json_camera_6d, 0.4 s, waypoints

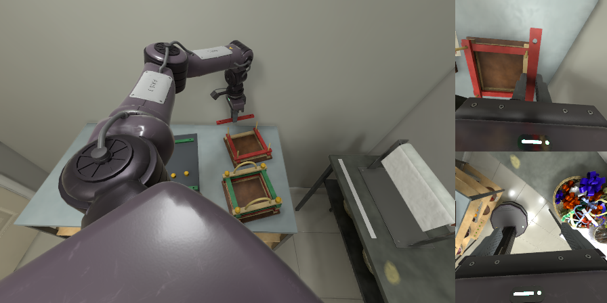R 474 276 143, 0 62 79, 64 61 -47, 110. L 29 -154 829, 0 61 79, -28 -76 59, 16. Base. Head 50 52. Camera 696, 0 -61 -79
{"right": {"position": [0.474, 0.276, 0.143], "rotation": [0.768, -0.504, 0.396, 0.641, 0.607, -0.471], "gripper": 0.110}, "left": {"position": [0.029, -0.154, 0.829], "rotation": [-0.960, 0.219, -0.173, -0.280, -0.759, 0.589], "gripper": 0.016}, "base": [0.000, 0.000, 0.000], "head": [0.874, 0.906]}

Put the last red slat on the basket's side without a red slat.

{"right": {"position": [0.469, 0.275, 0.140], "rotation": [0.767, -0.507, 0.394, 0.642, 0.604, -0.472], "gripper": 0.110}, "left": {"position": [0.025, -0.154, 0.828], "rotation": [-0.960, 0.223, -0.171, -0.281, -0.758, 0.588], "gripper": 0.000}, "base": [0.035, -0.030, 0.000], "head": [0.872, 0.906]}
